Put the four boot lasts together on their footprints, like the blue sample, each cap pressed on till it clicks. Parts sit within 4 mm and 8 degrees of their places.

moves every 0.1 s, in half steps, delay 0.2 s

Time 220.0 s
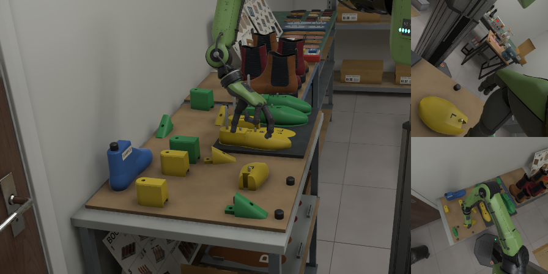C524 R519645578488597478590501456088t515495625i523598625m506599625r490540566e525536622

R500550498e500546498
R499550496e500546500
R497550496e500546498
R497548496e500546500
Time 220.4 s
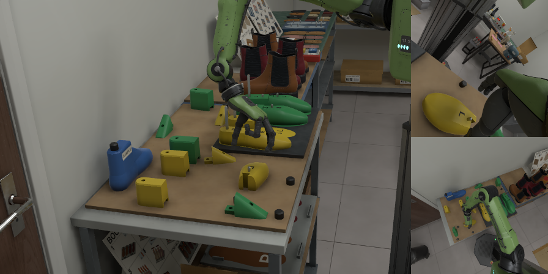C524 R519655578488597478590501456088t515495625i523598625m506599625r490540566e525546622

R497550496e500546498
R499548496e500546500
R499550496e500546500
R499548496e500546500
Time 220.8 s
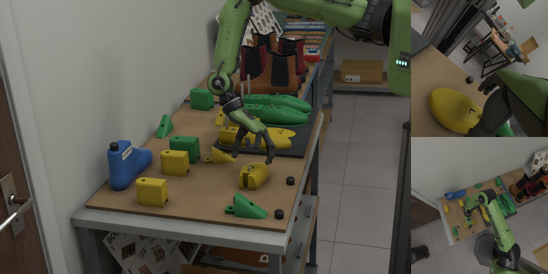C524 R519665578488597478590501455088t515495625i523598625m506599625r490540566e525556622

R500546498e500544500
R499538496e500542502
R498528498e502532500
R498516498e500516500
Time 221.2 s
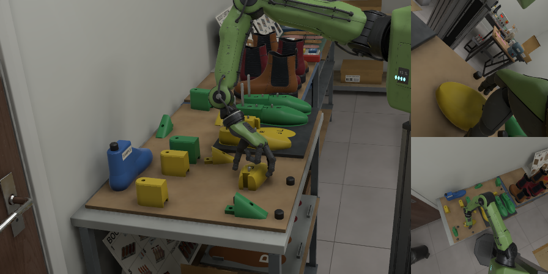C524 R519675578488597478590501456088t515495625i523598625m506599625r490540566e525566622

hold
hold
hold
hold
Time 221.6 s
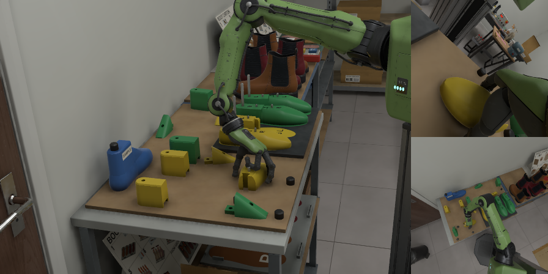C524 R519678577489597477590500456088t515495625i523598625m506599625r490540566e525568622

Rt500502500i500497500m500497500
Rt500510500i500489500m500489500
Rt500511500i500488500m500488500
Rt500510500i500488500m500488500
Rt500502500i500499500m500494500
